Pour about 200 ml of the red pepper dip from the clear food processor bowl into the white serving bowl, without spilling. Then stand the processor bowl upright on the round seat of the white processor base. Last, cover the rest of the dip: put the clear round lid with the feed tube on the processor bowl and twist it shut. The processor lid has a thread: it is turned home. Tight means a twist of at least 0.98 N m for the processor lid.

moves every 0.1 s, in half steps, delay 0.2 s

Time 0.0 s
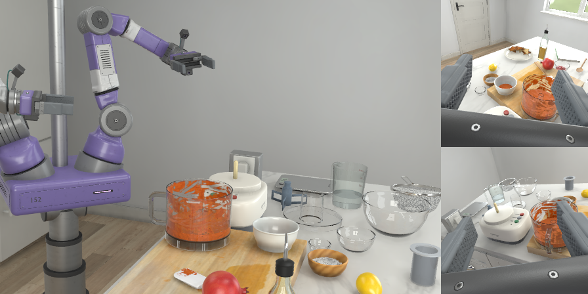C514 R403576646597507523522504403094e314528683 L484556727545507411411513456094e397525745

hold
L499502498
L499508494504504498500
L500516487509510495500
L498528479517518494500e516498519
L494540471524526490500e523500527
L491550464528534484500e531500529
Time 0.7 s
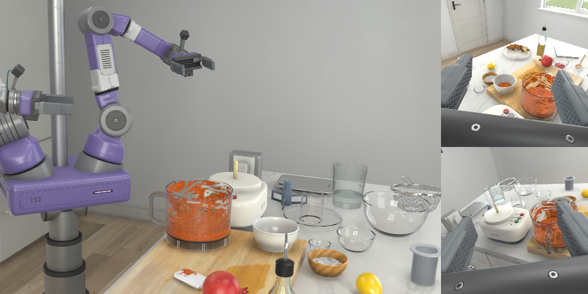C514 R403576646597507523522504403094e314528683 L484558726542509410410516460094e399525746

L485560458530542480500e538500530
L479568455534550474500e545500531
L474574453535560467500e552500532
L467578454535570459500e561502527
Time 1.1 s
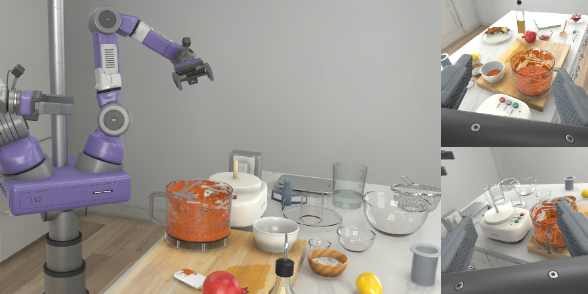C514 R403576646597507523522504403094e314528683 L481571717516527405407535494094e408525754

L465582457533582454500e566504520
L465582462529590447500e572508513
L467580467523600443500e572508501
L471576470516608440500e573508489
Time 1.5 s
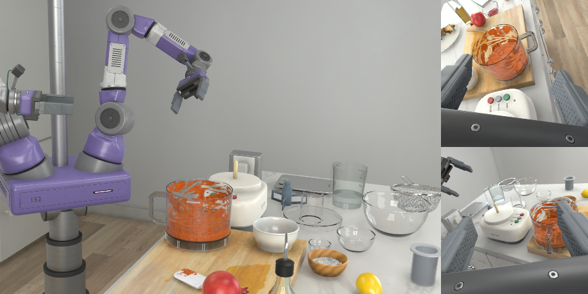C514 R403576646597507523522504403094e314528683 L475586708482548414429554546094e418525758

L479572472511616438500e570508480
L490566471505624439500e567508468
L501560466499628442500e561510457
L511550456497630445500
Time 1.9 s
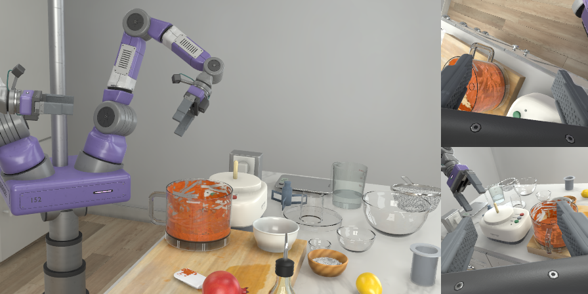C514 R403576646597507523522504403094e314528683 L469603701453574451513560579094e434527756

L516538443494632449500
L518528430493632452500
L517520419493630456500
L512510409495624460500e507504431
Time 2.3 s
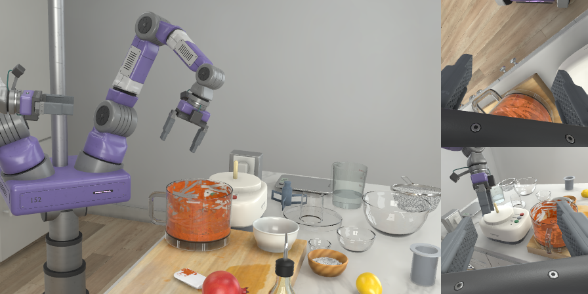C514 R403576646597507523522504403094e314528683 L471615689467594499594533507094e448530741

L504500402497618463500e495500433
L493492398498610465500e489500438
L486490402500598469500e486502446
L479486405499586471500e483502453
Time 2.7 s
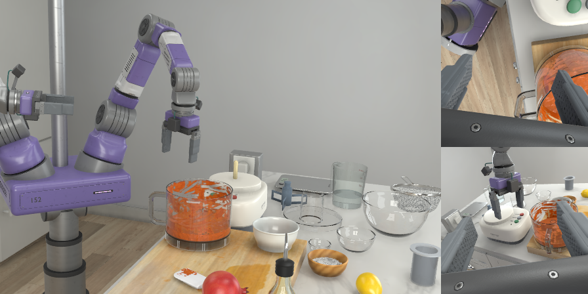C514 R403576646597507523522504403094e314528683 L473617671498599511573509432094e449530730

L475486416501574475500e482502460
L473486429502562479500e481500467
L474488444500548482500
L479490459500534487500
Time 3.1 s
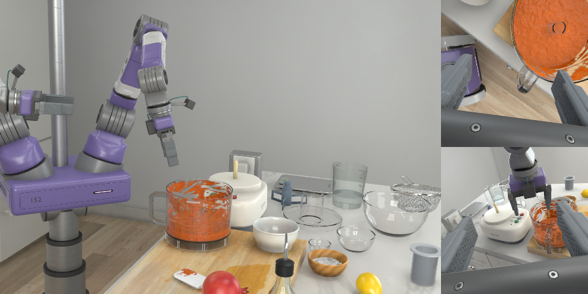C514 R403576646597507523522504403094e314528683 L468614649528596502508499400094e444531717

L488494477501520493500
L495498491501508497500
hold
hold
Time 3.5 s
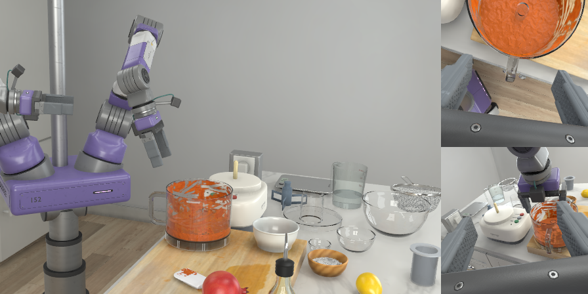C514 R403576646597507523522504403094e314528683 L464612641535593495486500401094e443531714

hold
hold
L500526500
L500554500
L500564500
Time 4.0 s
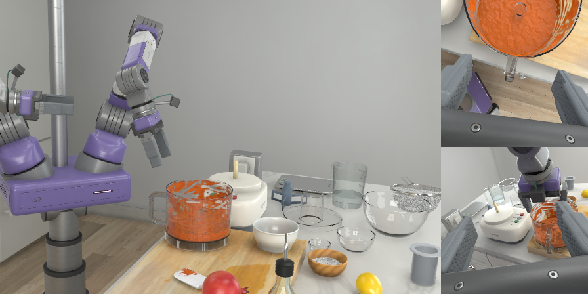C514 R403576646597507523522504403094e314528683 L464612641536593495485500401094e443531714

L500564500
L498564501
L498562501
L500562500
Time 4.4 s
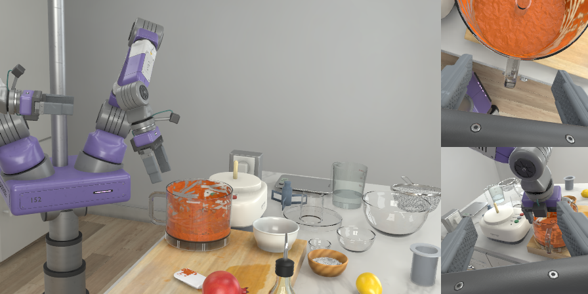C514 R403576646597507523522504403094e314528683 L464625641536593495486500401094e444533709

L501562502
L500560500
L500556500498500501479
L502546499
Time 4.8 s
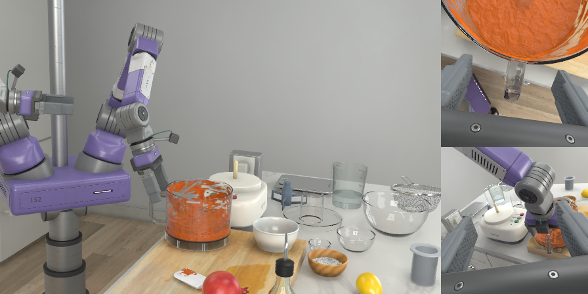C514 R403576646597507523522504403094e314528683 L464639641536593495486500401094e444537702

L502534499500502500460
L504526500500500500460
L505522502500500500469
L504512500
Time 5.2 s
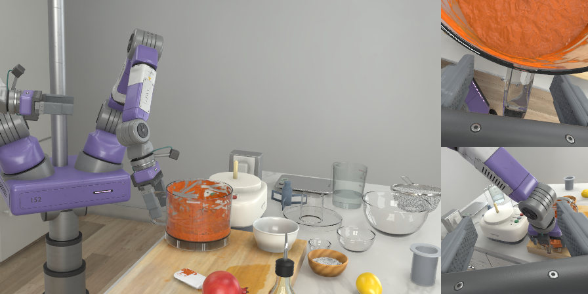C514 R403576646597507523522504403094e314528683 L464649641535593495485500401083e445540696

hold
hold
hold
hold
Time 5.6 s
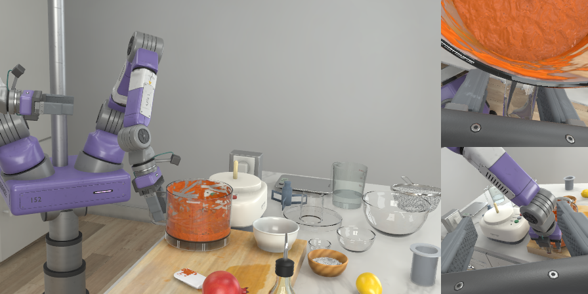C514 R403576646597507523522504403094e314528683 L465652641535593495485500401054e445542694

hold
L500500500500500500460
L500500500500500500460
L501500502500500500462
hold
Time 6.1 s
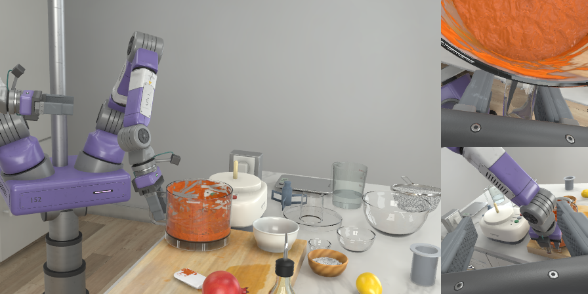C514 R403576646597507523522504403094e314528683 L465652641535593495485500401038e445542694

hold
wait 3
R500496500 L502496499
R500484500e500484500 L502484499e495484498
R501468502e500466500 L502466499e495466498
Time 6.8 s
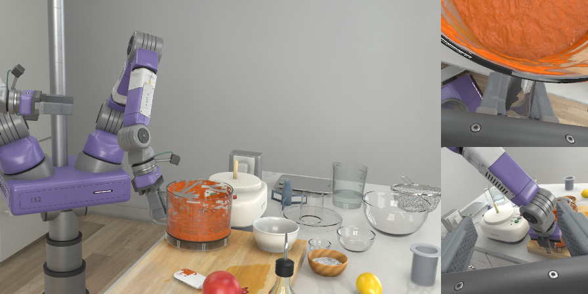C514 R403576646597507523522504403094e314528684 L465652641535593495485500401019e445541695

R500454500e499458503 L502448499e494454501
R498450501e498458505 L502440499e488450504
R496452502e499458503 L497438499499500489500e487450505
R498456501e498458501 L497442499498500487500e490452503
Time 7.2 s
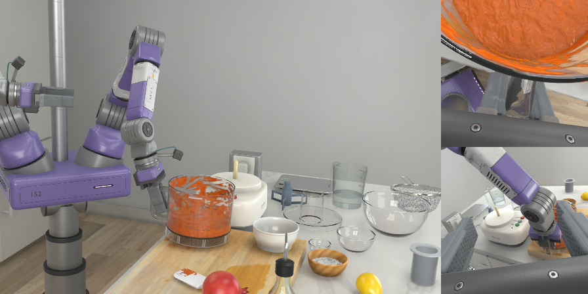C514 R403568645597507523522504403094e314520684 L465645641532595495485500401019e446533695

R500460500e499458498 L499450498e491454500
R500462500e501458497 L502456499e491456496
R498472501e504458491 L502466499e490460489
Re503474492 L502480499500500491500e489478488
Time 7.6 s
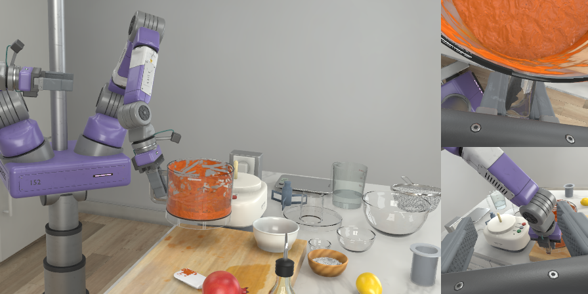C514 R403559645597507523522504403094e314513685 L465635641534594495485500401019e446526696

R498498501 Le490494494
Le490498498
L500490500498500492500e489496501
Le489496501
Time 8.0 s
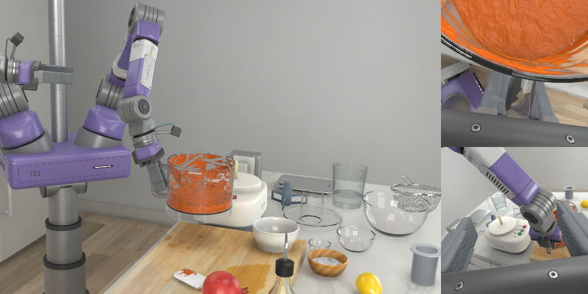C514 R403556645597507523522504403094e314507683 L465632641535594495485500401019e446522694

Le490496498
Le490496498
R502502499 L503492496e492498497
R517524498500504500500 L510488470496492497500e501510488
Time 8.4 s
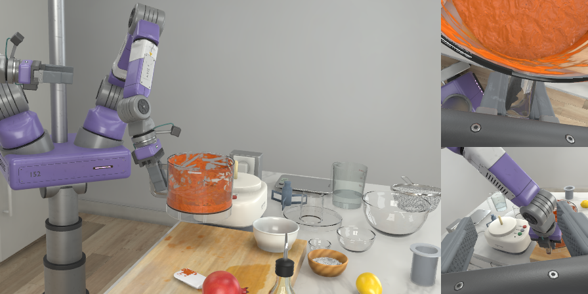C514 R403556645597507523522504403094e314507683 L465632641535593495485500401019e446521694

R536550495499510498500 L520484438494484505500e512522476
R545564491499512498500 L527482421493480508500e516532469
R546566490498512501500 L531482419492480506500e514538466
R544564493498514501500 L527480421492480506500e509540461
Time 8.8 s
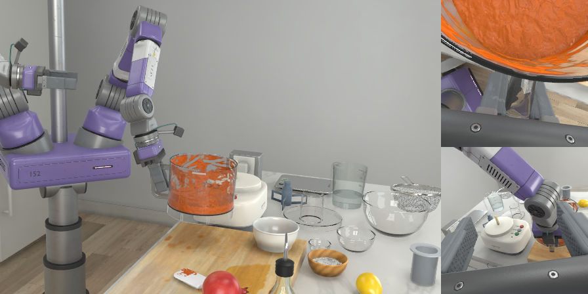C514 R408563645598506518518503402094e318508674 L467630632529596496494498400019e450527690

R542562494497514499500 L525478422492480506500e508544458
R542562494499512498500 L527480421491478505500e506550454
R543564492500512500500 L530482417491480505500e505558453
R544564489498512501500 L531480424490480507500e506562454
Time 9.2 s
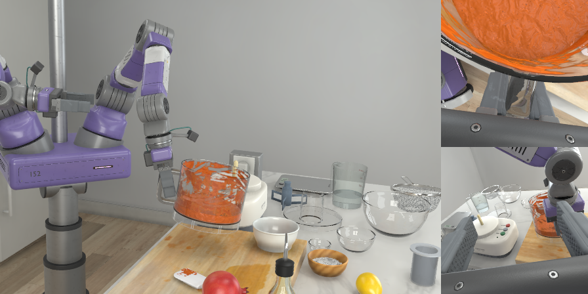C514 R417576643599506509509502400094e324511663 L472628617520598496509494401019e453534685

R543562492497512499500 L531476433489482510500e503566458
R542562494497514499500 L534472451488484511500e507556470
R542562494499514498500e571552432 L536470466486486512500e513544482
R544562493499512498500 L542468481486486512500e521530494
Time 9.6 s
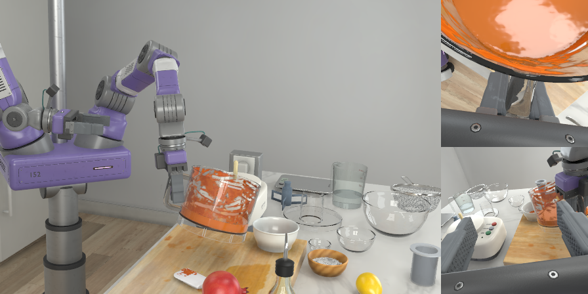C514 R428590640600506500500501400094e337519647 L478626601509599493525491404019e456549676

R545564491498512501500 L542470490484486513500e524522503
R544564493498512501500e571564455 L541470497483488515500e525522505
R540558495499512498500e568562458 L539464498482490514500e523520502
R523538497500508500500e544542475 L527476500489492505500e512514496
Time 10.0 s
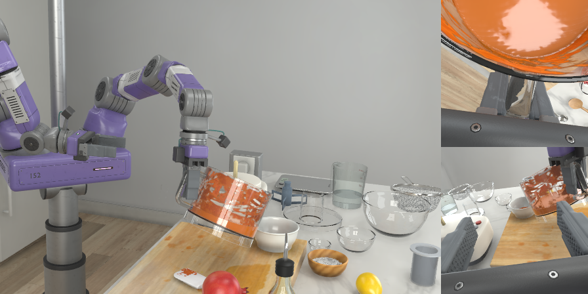C514 R439606638599505489489500401094e355536633 L487621595493598481538485409019e463560676

R506514499e514514493 Le499508494
Re504498498 Le495498494
Le496496493
Re501500497 Le495498494
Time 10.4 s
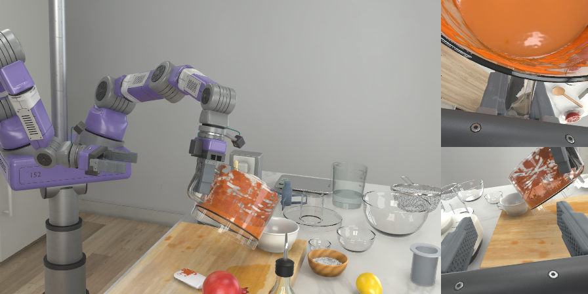C514 R444613638599505485485500401094e361541631 L492618595485595474543483412019e465562677

Re505500493 Le496498493
Re508500489 Le496492493
Re510502488 Le496494493
R496500502e508502489 Le496496493
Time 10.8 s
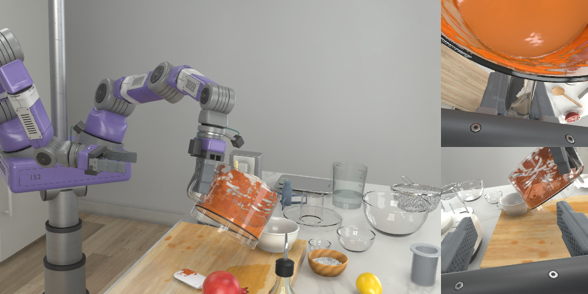C514 R444613638599505485485500401094e360541632 L492618595486595474544482412019e464563677

R496500502e508502489 Le496496493
Re508502489 Le496496493
Re506500490 Le496496493
Re506500490 Le496496493
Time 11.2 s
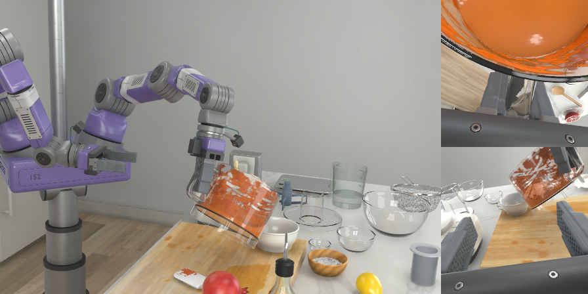C514 R443613638599505485485500401094e360541632 L492618595486595474543482412019e464562677

Re506500490 Le496496493
R498498501
hold
hold
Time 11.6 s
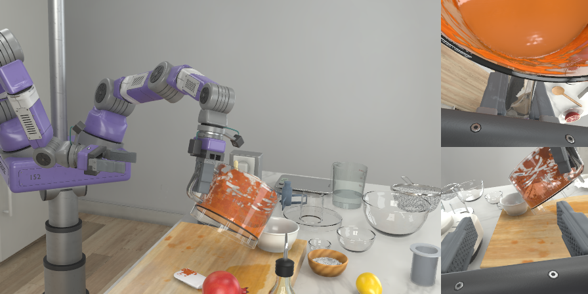C514 R443613638599505485485500401094e360541632 L492618595486595474543482412019e464562677

L501494502504500494500
hold
hold
hold
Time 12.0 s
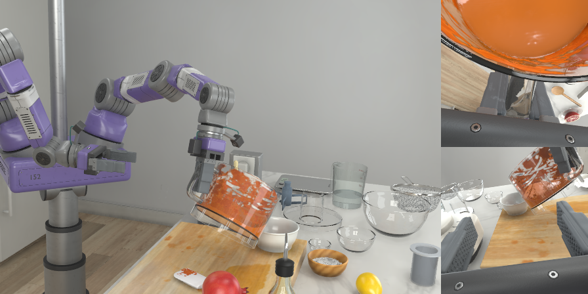C514 R443613638599505485485500401094e360541632 L492618595486596474544482412019e464562677

hold
hold
hold
hold
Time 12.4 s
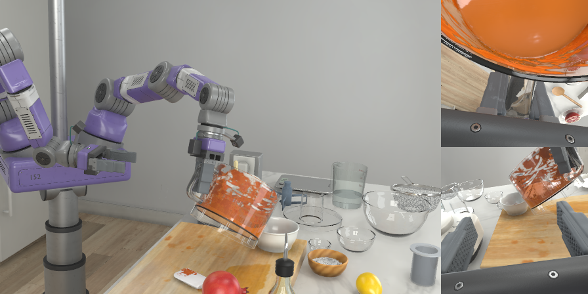C514 R443613638599505485485500401094e360541632 L492618595486596474543482412019e464562677

hold
hold
hold
hold
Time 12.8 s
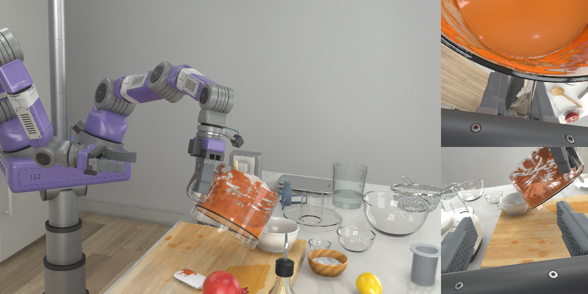C514 R443613638599505485485500401094e360541632 L492618595486596474543482412019e464562677

hold
hold
hold
hold
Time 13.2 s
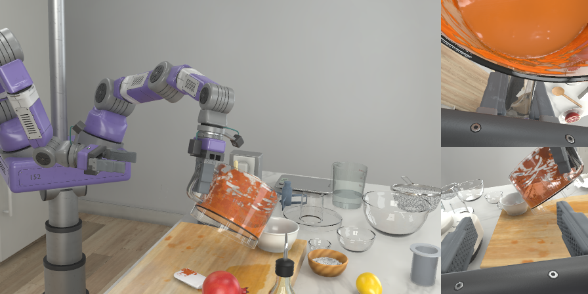C514 R443613638599505485485500401094e360541632 L492618595486596474543482412019e464562677

hold
hold
hold
hold
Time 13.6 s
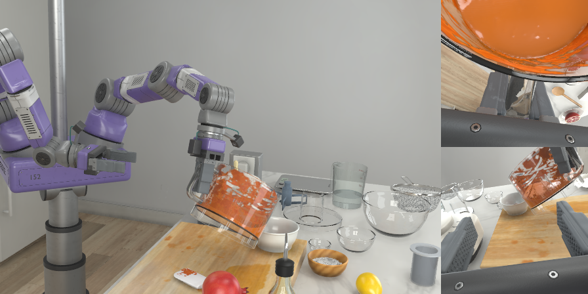C514 R443613638599505485485500401094e360541632 L492618595486596474543482412019e464562677

hold
hold
hold
hold
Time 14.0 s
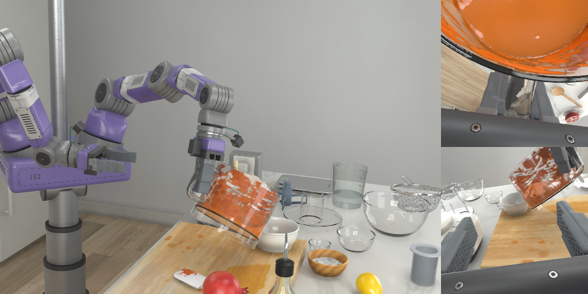C514 R443613638599505485485500401094e360541632 L492618595486596474543482412019e464562677

hold
hold
hold
L516486505495496503500
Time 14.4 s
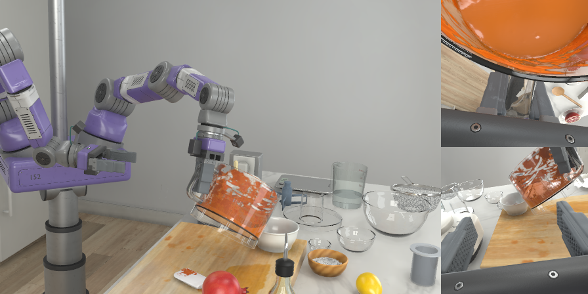C514 R443613638599505485485500401094e360541632 L492618595486596474543482412019e464562677

L530478507488492511500
L540474509484490513500
L538476508483490511500
L535476507483490511500
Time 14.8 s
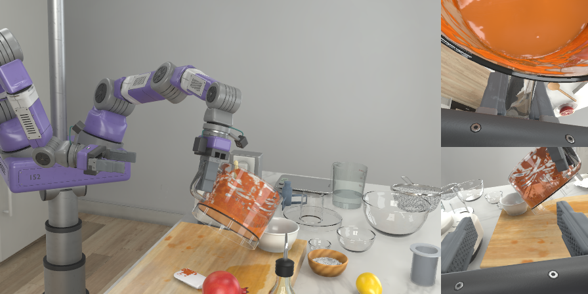C514 R443613638599505485485500401094e360541632 L495616596481593468547480414019e467564679

L530476507486490512500
L528478506488490511500
L525480505487492509500
L524478503487492509500
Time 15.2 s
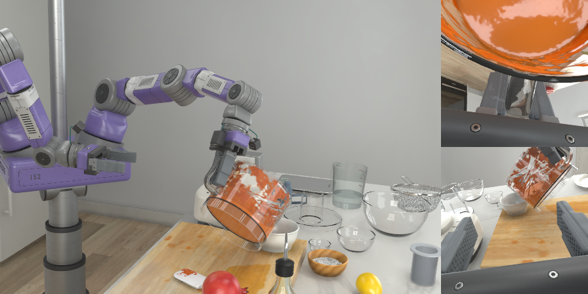C514 R443613638599505485485500401094e360541632 L503612597471583453558476422019e474567684

L521478505488492508500
L519482506489494505500
L517482507489494505500
L517482507492494506500
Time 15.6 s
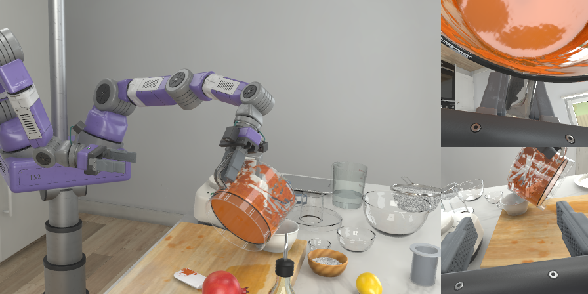C514 R443613638599505485485500401094e360541632 L507609598467576444564474428019e477568687

L514482506491494505500
L512486505492496502500
L511486508495496503500
L510488506495498503500
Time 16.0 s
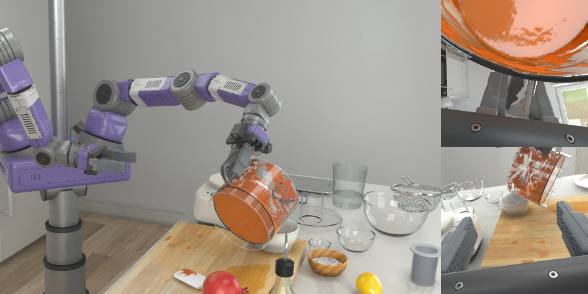C514 R443613638599505485485500401094e360541632 L511606599465568435569472433019e480569692

L509488504494498501500
L507490505494498501500
L507488505496498502500
L505492504497498499500
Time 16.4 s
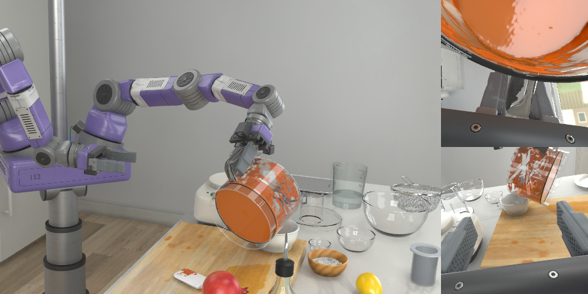C514 R443613638599505485485500401094e360541632 L513605600463564432571472435019e481569693

L501494502
hold
hold
hold
